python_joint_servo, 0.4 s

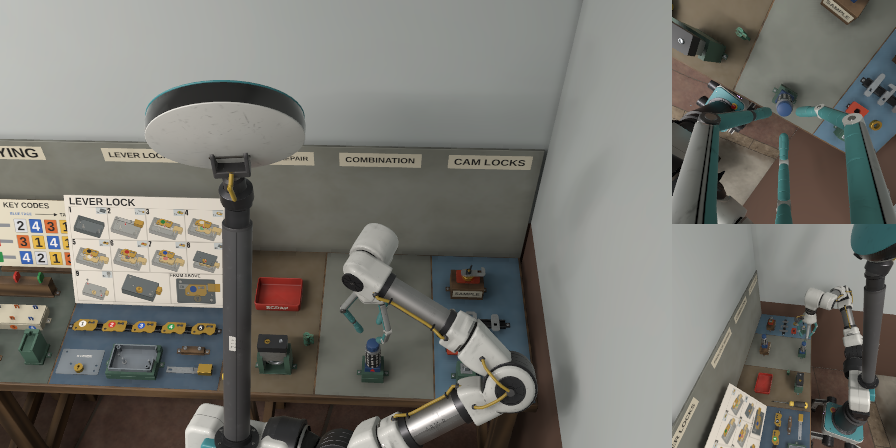R joints 161 57 -88 124 139 -108 155, 444 -212 191, 0 1 -100, 19 -98 -1, 42, tips 0 -27 199, 24 13 200, -24 13 199. Torso joints 108. Base. Camera -536 -409 1668, 64 18 -74, 23 -97 -3
arm.servo_j([2.815, 1.000, -1.536, 2.172, 2.433, -1.888, 2.711])
arm.gripper.move(0.042)
arm.move_thumb(0.000, -0.027, 0.199)
arm.move_index(0.024, 0.013, 0.200)
arm.move_middle(-0.024, 0.013, 0.199)
torso.move(0.108)
base.move(0.000, 0.000, 0.000)

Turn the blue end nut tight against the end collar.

arm.servo_j([2.830, 0.987, -1.531, 2.141, 2.447, -1.909, 2.706])
arm.gripper.move(0.041)
arm.move_index(0.024, 0.012, 0.199)
